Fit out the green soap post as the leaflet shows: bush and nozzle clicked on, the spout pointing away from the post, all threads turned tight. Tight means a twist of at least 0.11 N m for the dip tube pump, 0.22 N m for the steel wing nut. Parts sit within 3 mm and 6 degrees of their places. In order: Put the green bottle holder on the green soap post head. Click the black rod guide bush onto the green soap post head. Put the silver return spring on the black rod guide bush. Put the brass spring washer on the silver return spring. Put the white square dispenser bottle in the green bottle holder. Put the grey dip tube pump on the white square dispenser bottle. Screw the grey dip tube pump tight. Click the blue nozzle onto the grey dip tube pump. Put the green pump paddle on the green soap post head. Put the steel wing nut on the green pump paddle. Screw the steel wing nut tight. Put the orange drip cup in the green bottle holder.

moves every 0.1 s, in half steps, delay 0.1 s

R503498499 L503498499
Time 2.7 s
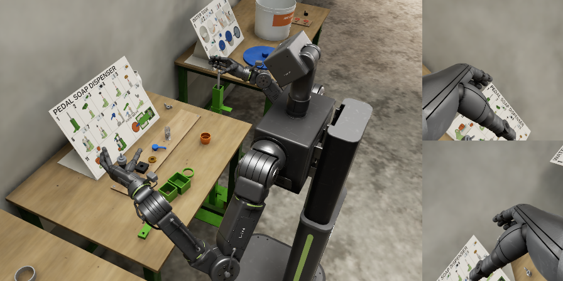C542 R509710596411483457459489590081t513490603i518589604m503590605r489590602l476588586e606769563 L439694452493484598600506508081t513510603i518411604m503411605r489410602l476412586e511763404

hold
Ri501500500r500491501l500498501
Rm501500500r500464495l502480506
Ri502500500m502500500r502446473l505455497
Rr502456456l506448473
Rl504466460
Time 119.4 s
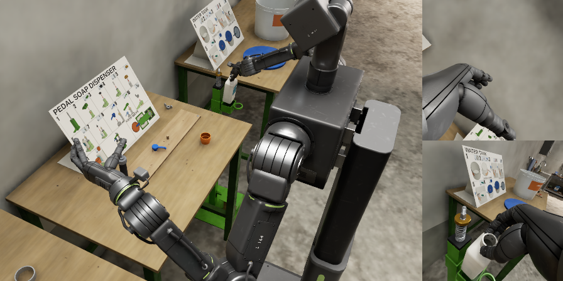C542 R529745629460589522520485597017t513523605i520553605m505554605r491536547l482535543e600670569 L441646407488484598599506513081t513510603i518411604m503411605r489410602l476412586e515715364

hold
hold
R503498499
R502504501498500499500
R502514505497500498500
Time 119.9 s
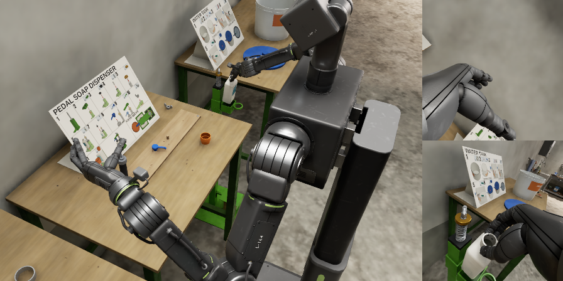C542 R529745629460589522520485597017t513523605i520553605m505554605r491536547l482535543e600670569 L440646407488484598599506513081t513510603i518411604m503411605r489410602l476412586e515715364

R501518503495500497500
R503514495
R504506489
R507502483
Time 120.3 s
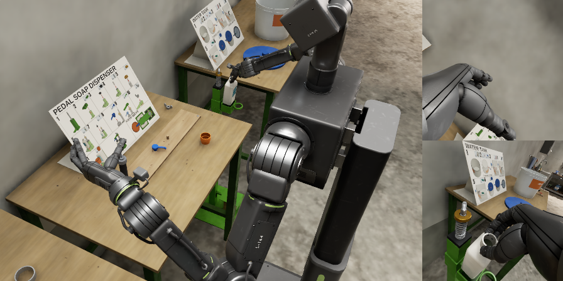C542 R529748629461590520520487597017t513523605i520553605m505554605r491536547l482535543e598671569 L440646407488484598599506513081t513510603i518411604m503411605r489410602l476412586e515715364

R506500485
R502502492498500499500
R500502500494500499500
R497504510492500498500
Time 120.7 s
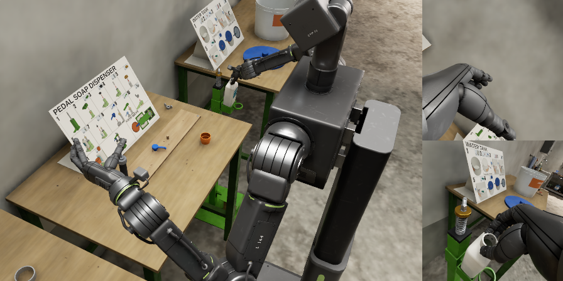C542 R530748627462590520520487597017t513523605i520553605m505554605r491536547l482535543e599671569 L441646407488484598599506513081t513510603i518411604m503411605r489410602l476412586e515715364

R496504516489500496500
R494506519487500495500e472500505
R494506524485500494500e470500504
R493506526485500494500
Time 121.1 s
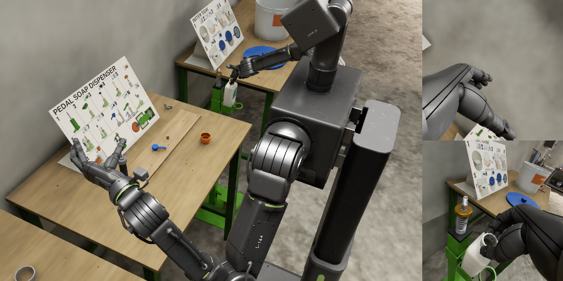C542 R529749630463592515520492598017t513523605i520553605m505554605r491536547l482535543e597672569 L440646407488484598599506513081t513510603i518411604m503411605r489410602l476412586e515715364

R492504523487500495500
hold
hold
hold
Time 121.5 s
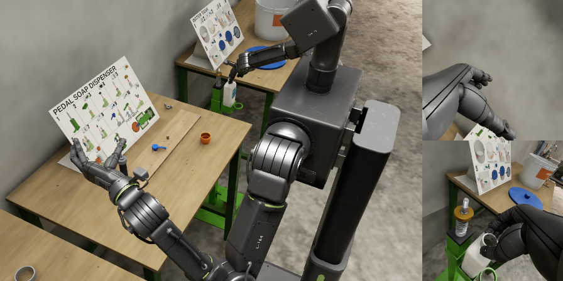C542 R528751633466594508520499598017t513523605i520553605m505554605r491536547l482535543e592672570 L440646407488484598599506513081t513510603i518411604m503411605r489410602l476412586e515715363

hold
hold
R501510498
R501522498
R501530498
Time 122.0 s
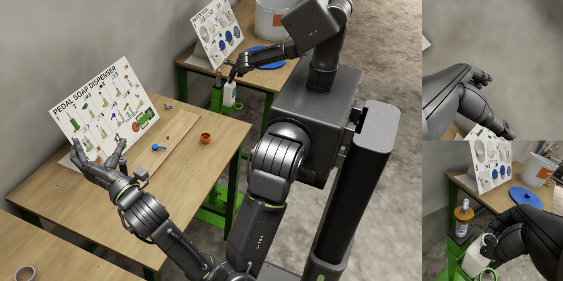C542 R527751633466594507520500598017t513523605i520553605m505554605r491536547l482535543e592672570 L441646407488484598599506513081t513510603i518411604m503411605r489410602l476412586e515715363

R501530498
R503522499
R503514499
R502508497
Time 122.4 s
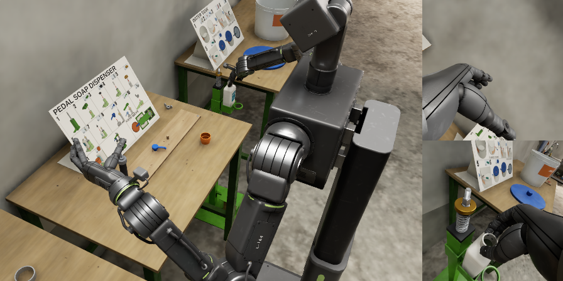C542 R527756634466594507520500598017t513523605i520553605m505554605r491536547l482535543e590675569 L440646407488484598599506513081t513510603i518411604m503411605r489410602l476412586e515715363

R502504497
hold
hold
R501500498t501511497i499495499m499494498
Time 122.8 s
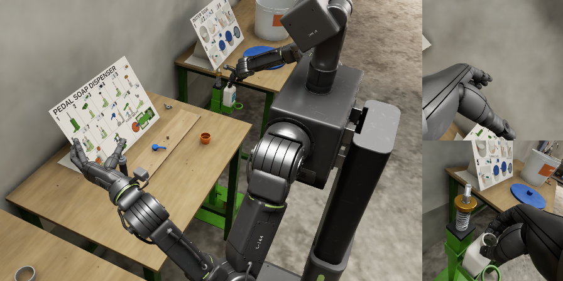C542 R527757633466594507520500598018t514523605i520553605m505554605r491536547l482535543e589676569 L440646407488484598599506513081t513510603i518411604m503411605r489410602l476412586e515715363

Rt500504499i500498499m500498499
Rt500499500i500501500m500501500
Rt500499500i500501500
Rt500498500i500502500m500502500
Rt500498500i500502500m500502500
Rt500494500i500506500m500506500r500499501l500499501
Rt499491499i500511500m500510500
Rt499492500r500500504l501498504
